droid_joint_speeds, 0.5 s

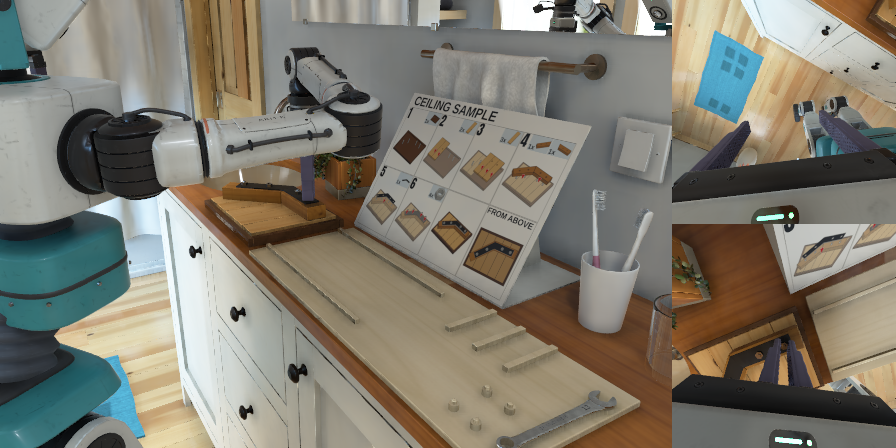R joints 93 46 -81 91 93 -102 112, 497 -253 74, 0 0 -100, -91 -42 1, 13. L joints 156 67 -116 121 -51 108 -125, 290 300 223, 0 0 -100, 0 -100 0, 128. Torso joints 344. Base. Camera -497 -796 439, 84 41 -36, 43 -90 -1

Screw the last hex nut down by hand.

[0.02, 0.00, -0.04, 0.00, 0.02, 0.03, 1.43, 0.85, 0.00, 0.00, 0.00, 0.01, 0.00, -0.01, 0.00, 0.00, 0.003, 0.000, 0.000, 0.000]
